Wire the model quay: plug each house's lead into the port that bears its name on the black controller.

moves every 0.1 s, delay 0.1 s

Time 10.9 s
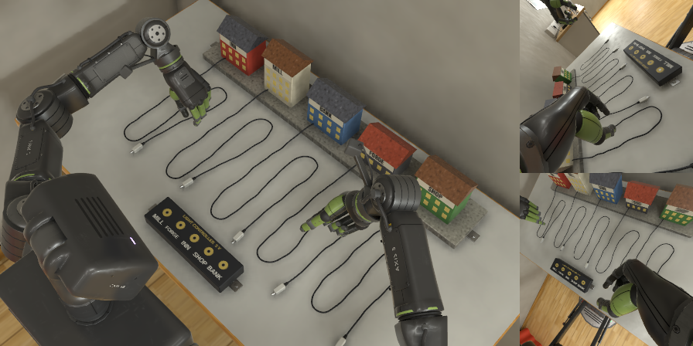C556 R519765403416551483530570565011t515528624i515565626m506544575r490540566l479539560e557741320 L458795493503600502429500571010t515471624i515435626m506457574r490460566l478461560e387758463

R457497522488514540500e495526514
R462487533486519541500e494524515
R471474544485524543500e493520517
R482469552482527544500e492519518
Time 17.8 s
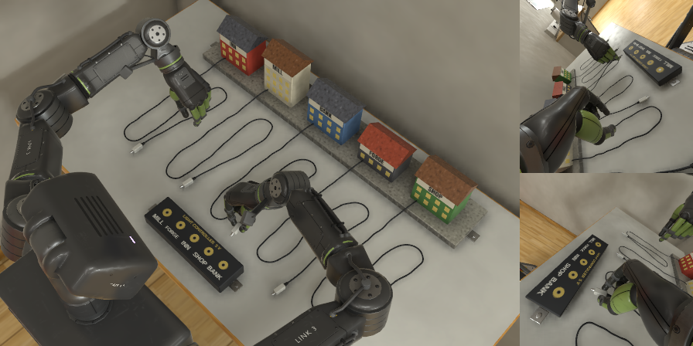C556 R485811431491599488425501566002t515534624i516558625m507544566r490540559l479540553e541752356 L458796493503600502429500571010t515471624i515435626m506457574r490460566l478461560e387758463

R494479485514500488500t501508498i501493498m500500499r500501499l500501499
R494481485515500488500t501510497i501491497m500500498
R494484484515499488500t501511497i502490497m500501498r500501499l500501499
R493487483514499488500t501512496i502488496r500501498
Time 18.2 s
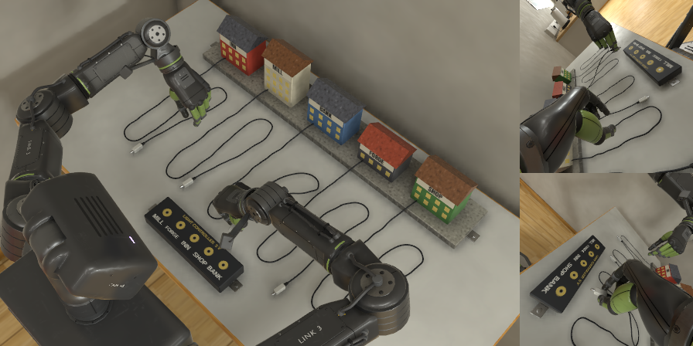C556 R483803426510599510425500566002t515534624i516558625m507544564r490541558l478541552e545736351 L458796493503600502429500571010t515471624i515435626m506457574r490460566l478461560e387758463

R494491483514500488500t501513496i502487495l500500499
R494493484515500487500t501514496i502486495m500500499r500501499
R494495486515500487500r500501499
R494497486515500488500t502514495
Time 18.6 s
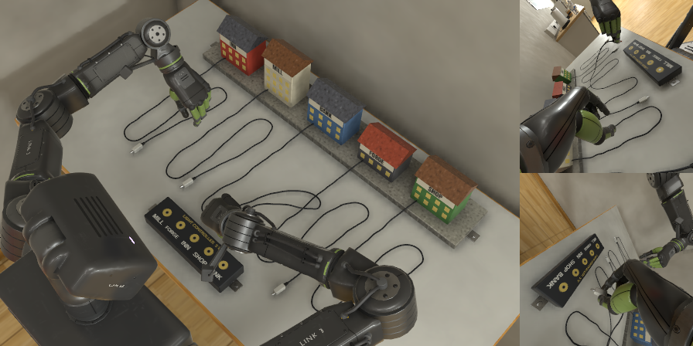C556 R481799419528591531424501565002t515535624i516557625m507545563r490542556l478542551e547732348 L458796493503600502429500571010t515471624i515435626m506457574r490460566l478461560e387758463

R494499487515500488500
R494502487515500487500
R494505488515500487500
R494507488515500487500
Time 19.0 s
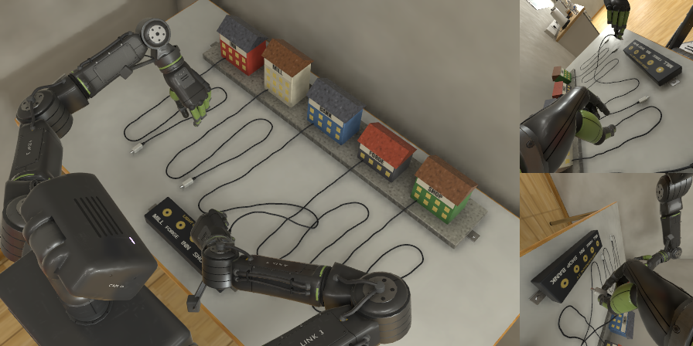C556 R479799415543576549425500566001t516535624i516558626m507545563r490543556l478541551e547740349 L458796493503600502429500571010t515471624i515435626m506457574r490460566l478461560e387758463

R494510489515500487500
R494512491515499487500e488534510
R495513492513499489500e489540502
R496512493511500491500t501511497i502488496e491540496
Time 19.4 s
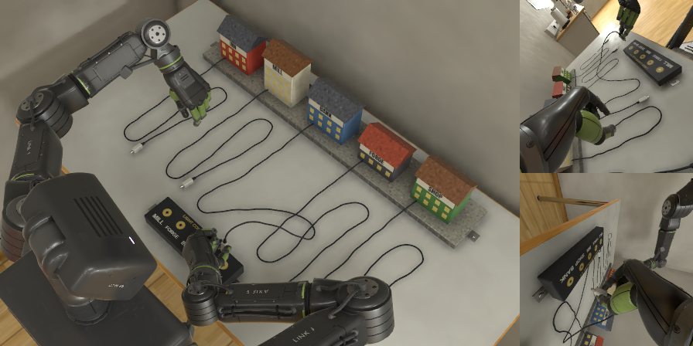C556 R477803412555554563424500566001t516535624i516558626m507545563r490543556l478541551e542754354 L458796493503600502429500571010t515471624i515435626m506457574r490460566l478461560e387758463

R497512495508500493500t500507498i501492497e492532495
R498511496505500495500t501505499i501493498m500500501r500500501e494523495
R499506497i501494498l501500501
Rm500499502
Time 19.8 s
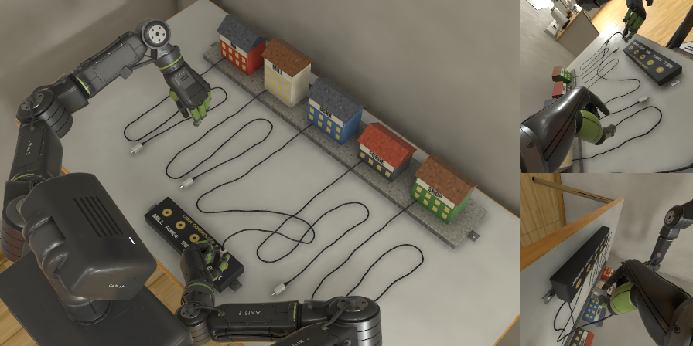C556 R476808410560543568425501566002t516534624i516558626m507545563r490543556l478541551e539768352 L458796493503600502429500571010t515471624i515435626m506457574r490460566l478461560e387758463

Rr500500501
hold
R500499499501500500500
R500500499
R499504498
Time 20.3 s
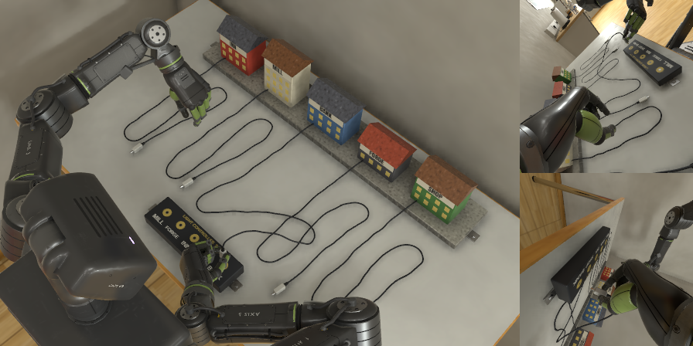C556 R476808410560542568425500566002t516534624i516558625m507544565r490543557l478541552e539769352 L458796493503600502429500571010t515471624i515435626m506457574r490460566l478461560e387758463

R499508497
R499510497
R500509497
R500508498
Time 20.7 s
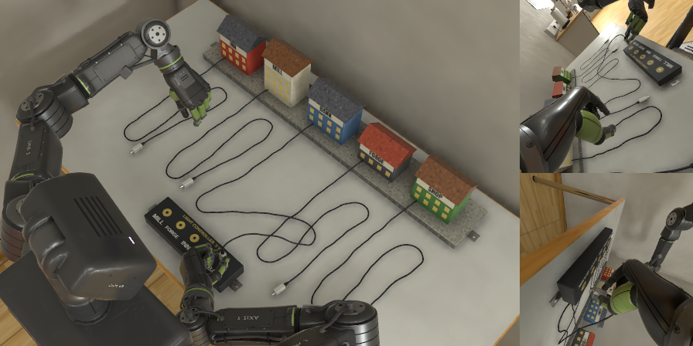C556 R476811410560542568425500566002t516534624i516558625m507544565r490543557l478541552e538771351 L458796493503600502429500571010t515471624i515435626m506457574r490460566l478461560e387758463

R500507499e499509494
R500506499e500511492
R500503499e500509492
R500503499e500505495
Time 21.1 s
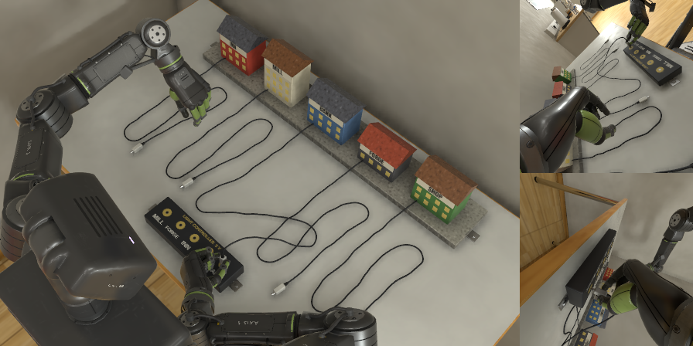C556 R476815410560542568425500566002t516534624i516558625m507544565r490543557l478541552e538775349 L458796493503600502429500571010t515471624i515435626m506457574r490460566l478461560e387758463

R500503499t501508498i501492498e500503498
R500503498t501510497i501491497m500501499r500500499
R500503497t503511496i502489496l500500499
R500502497t503512496i502487495m500501499
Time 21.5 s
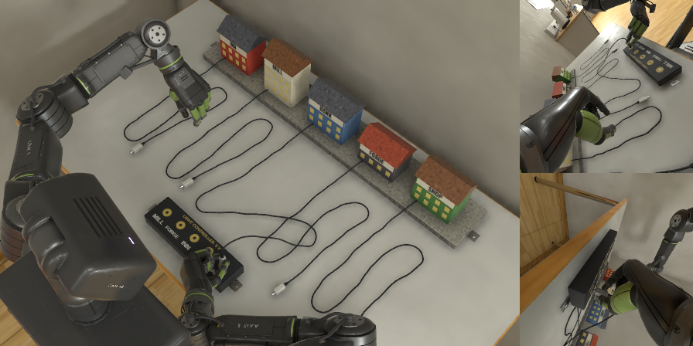C556 R476816410560542568425500566002t514535624i516558626m507544565r490543557l478541552e538776347 L458796493503600502429500571010t515471624i515435626m506457574r490460566l478461560e387758463

R500502498499500500500t504512496i503486495m500500499
Rt504513496i503485495r499501499
hold
hold
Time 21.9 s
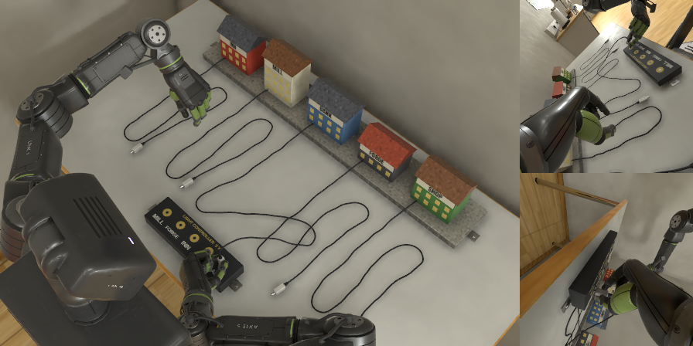C556 R475816409560542568425500566001t514535624i517558626m507545563r490543556l478541551e538777347 L458796493503600502429500571010t515471624i515435626m506457574r490460566l478461560e388758463

R502502498t504515495i502482493
Rt506523490i504475488
R503502498t506524490i505474488
Rt506525490i505474488
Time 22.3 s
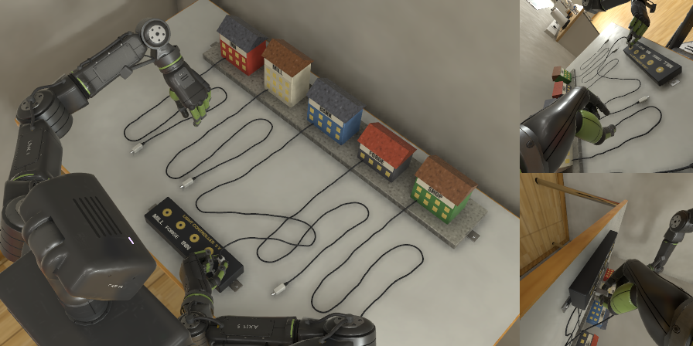C556 R475816409560542568425500566001t514536624i516558626m507545563r490543556l478542551e538777347 L458796493503600502429500571010t515471624i515435626m506457574r490460566l478461560e388758463

R502502498
R502503498
R503504498
R503505498
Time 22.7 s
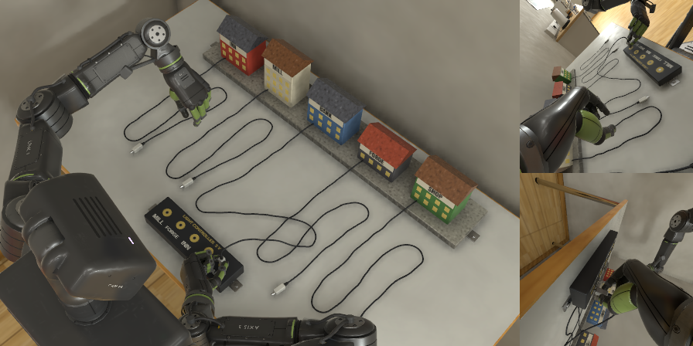C556 R476816409560542568425500566000t515536624i516558626m507545563r490543556l478542551e538777347 L458796493503600502429500571010t515471624i515435626m506457574r490460566l478461560e388758463

R503506498
R504507498
R504508498
R504508497
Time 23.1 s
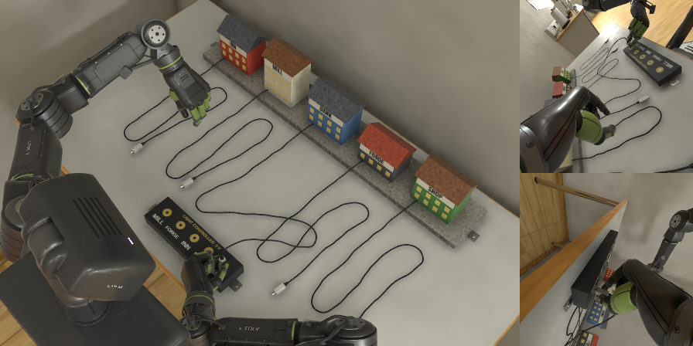C556 R476817409560541569425500566000t514537624i516558626m507545563r490543556l478542551e538777346 L458796492503600502429500571010t515471624i515435626m506457574r490460566l478461560e388758463

R504509497
R504508498
R504508498
R504508498
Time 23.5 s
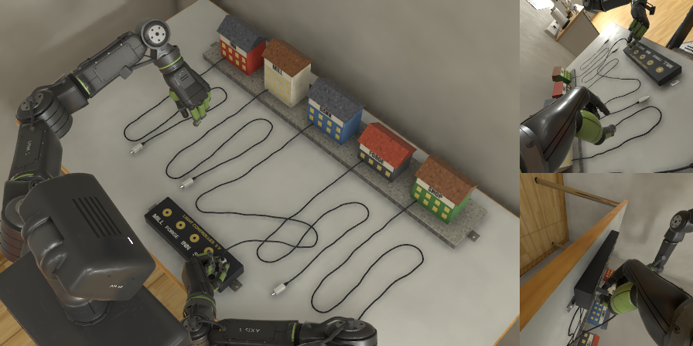C556 R476818409559541569424499565000t514537624i516558626m507545563r490543556l478542551e538777345 L458796492503600502429500571010t515471624i515435626m506457574r490460566l478461560e388758463

R504509498
Rt504524490i505472487
hold
R504509498
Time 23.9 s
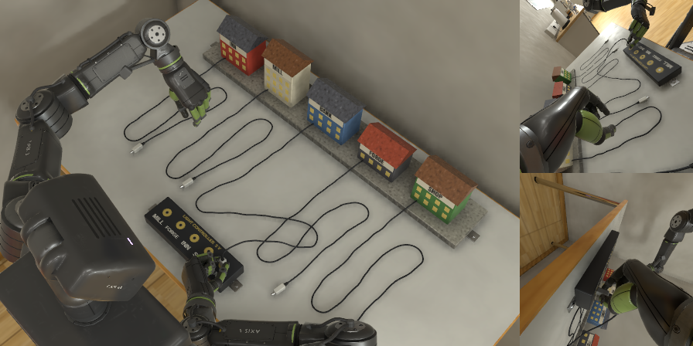C556 R476818409559541569424499565000t513537623i516559626m507545563r490543556l478542551e538778345 L458795492503600502429500571010t515471624i515435626m506457574r490460566l478461560e388758463

hold
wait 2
R504506498t503512496i502485495
R503504498t501500500i500499500
R502502499t500498500i500502500
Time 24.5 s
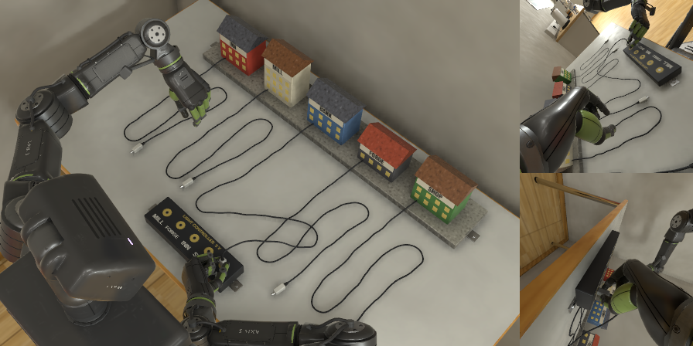C556 R476818409559541569424499566000t512537623i516559626m507545563r490543556l478542551e538778345 L458796492503600502429500571010t515471624i515435626m506457574r490460566l478461560e388758463

R501500499t501495500i500503499
R499498500t501492500i500505499m500500502r500499502l500499501
R498496499t502494501i500505499m500501504r500500504l500499504
R496490496t502496501i499503500m500499506r500499504l500499503
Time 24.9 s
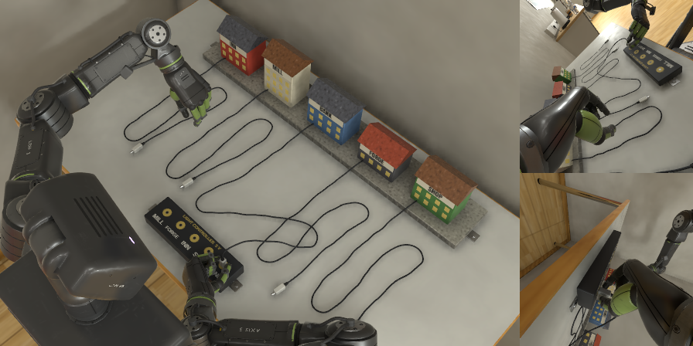C556 R477819409560542568425501566007t512532623i515564626m507545564r490543556l478541551e538778346 L458796493503600502429500571010t515471624i515435626m506457574r490460566l478461560e388758463

R495484493499500501500i499500500m500499504r501497504l501499505e500494505
R497480495495501505500i500499500m499498505r500498504e504488505
R501478498491501509500t501500500m499499505r500499505l501499504e509482502
R506478501489502512500i500499500l500500502e514478497
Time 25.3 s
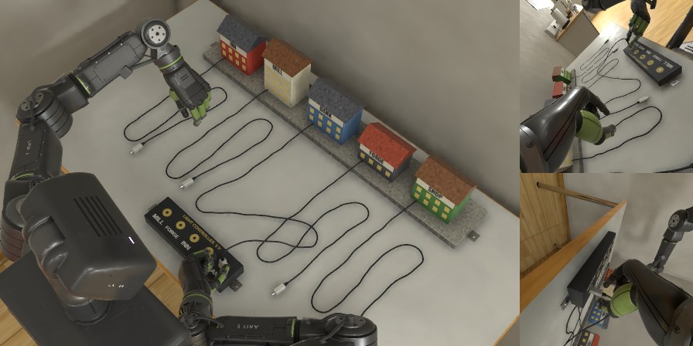C556 R475813407559546566425500566012t514528624i515567626m507544570r490540562l478540557e539775347 L458795493503600502429500571010t515471624i515435626m506457574r490460566l478461560e387758463

R510477503488502514500e517470494
R514477504487502514500m500501501r500500501l500500501e519466490
R517480505486502514500
R520483506486502514500
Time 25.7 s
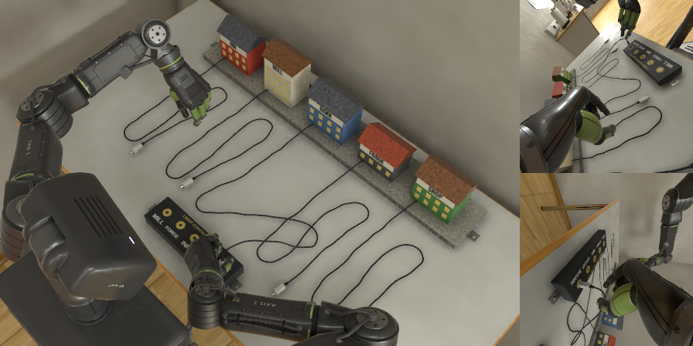C556 R479805408549568555427498568011t515528624i515566626m506543573r490540566l478539559e546763344 L458796493503600502429500571010t515471624i515435626m506457574r490460566l478461560e387758463

R523485506487502514500
R526488505487502514500
R528491504486502514500
R530495503486502514500
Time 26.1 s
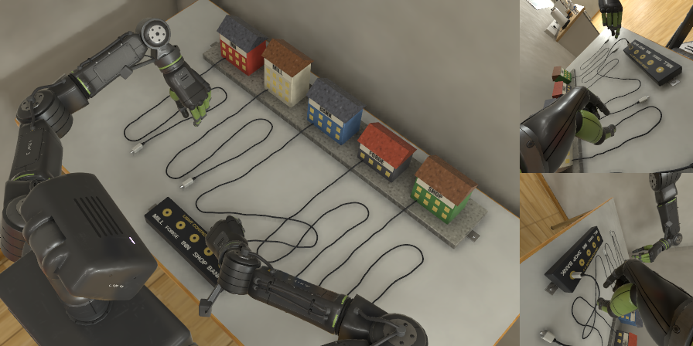C556 R488799410534586538429497571011t515528624i515566626m506544574r490540566l478539560e553750335 L458796493503600502429500571010t515471624i515435626m506457574r490460566l478461560e387758463

R530497503487502515500
R530500502487503515500
R530502500486503514500
R528505498486502514500
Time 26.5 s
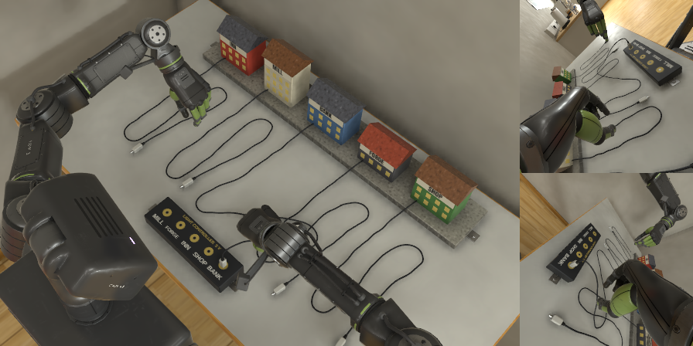C556 R500798412515597519432496574011t515528624i515566626m506544574r490540566l478539560e556741326 L458796493503600502429500571010t515471624i515435626m506457574r490460566l478461560e387758463

R526507497487502514500
R523510495487502514500
R520512494486501514500
R516513493486501514500
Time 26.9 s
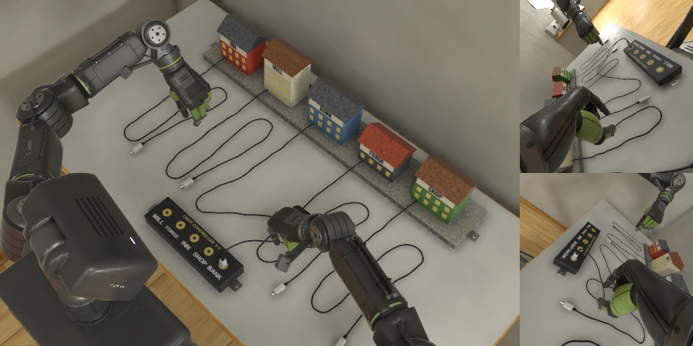C556 R511801410495600500436497577011t515528624i515566626m506544574r490540566l478539560e556744323 L458796493503600502429500571010t515471624i515435626m506457574r490460566l478461560e387758463

R512514492487502514500
R507514492489502512500
R503514493491501510500e497511507
R499512494493501507500
